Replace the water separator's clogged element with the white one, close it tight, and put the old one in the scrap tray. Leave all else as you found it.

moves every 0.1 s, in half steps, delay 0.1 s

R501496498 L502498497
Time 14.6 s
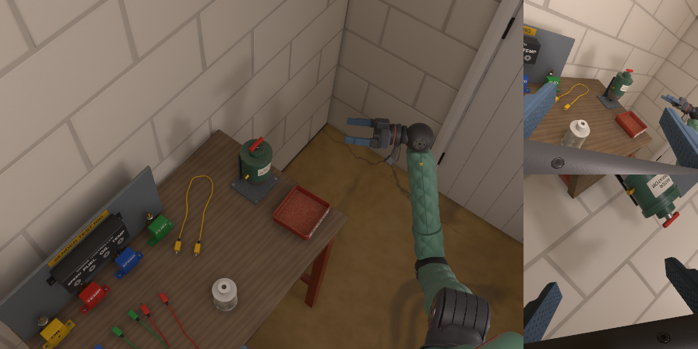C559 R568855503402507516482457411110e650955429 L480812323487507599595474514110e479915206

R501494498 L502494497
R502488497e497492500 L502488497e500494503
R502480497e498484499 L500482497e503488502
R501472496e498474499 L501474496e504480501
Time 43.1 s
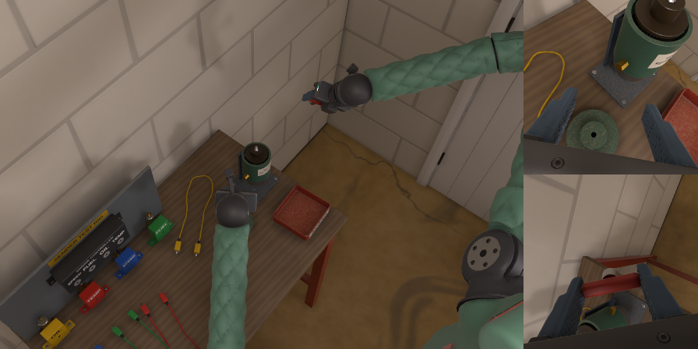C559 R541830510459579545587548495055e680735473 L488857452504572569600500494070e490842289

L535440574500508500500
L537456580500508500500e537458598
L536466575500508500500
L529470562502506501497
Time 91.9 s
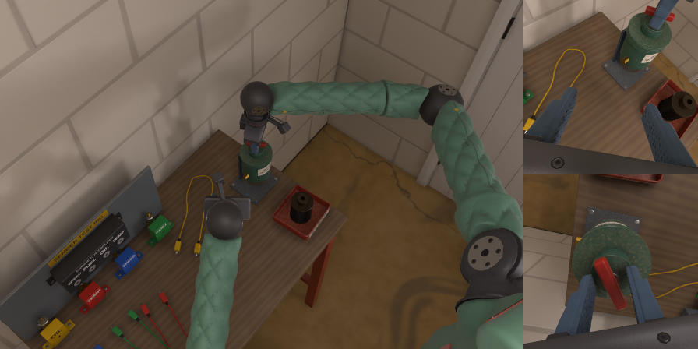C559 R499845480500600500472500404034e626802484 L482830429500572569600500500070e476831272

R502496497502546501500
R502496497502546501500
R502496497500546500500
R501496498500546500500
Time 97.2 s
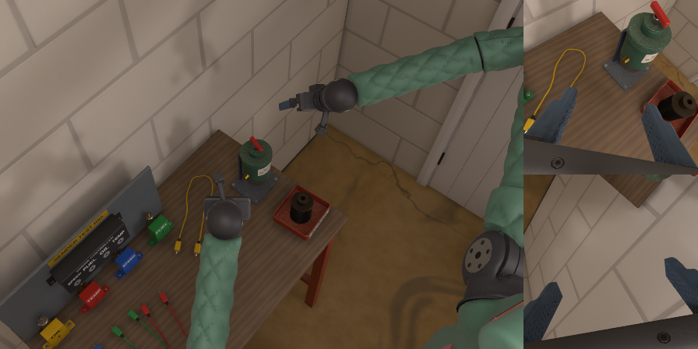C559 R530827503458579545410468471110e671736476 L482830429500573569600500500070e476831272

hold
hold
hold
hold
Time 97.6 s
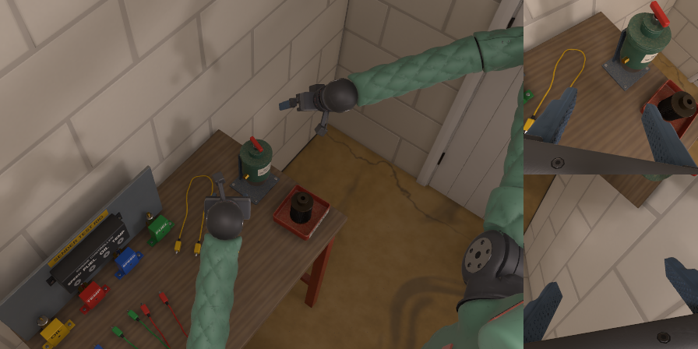C559 R530827502458579546410468471110e671736476 L483830429500572569600500500070e476831271

hold
hold
hold
hold
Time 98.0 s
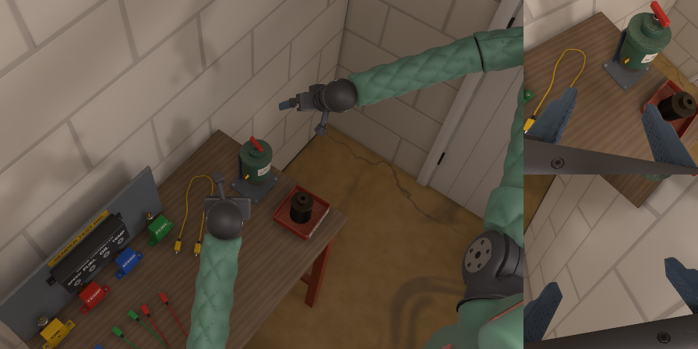C559 R530827503458579545410468471110e671736476 L482830429500572569600500500070e476831271

hold
hold
hold
hold
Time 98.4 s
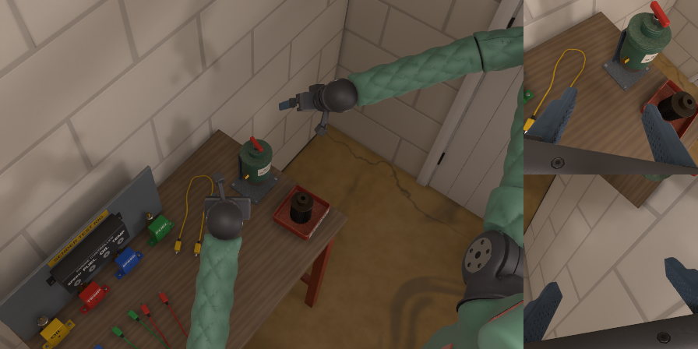C559 R530827502458579545410468471110e671736476 L482830429500572569600500500070e476831271

done
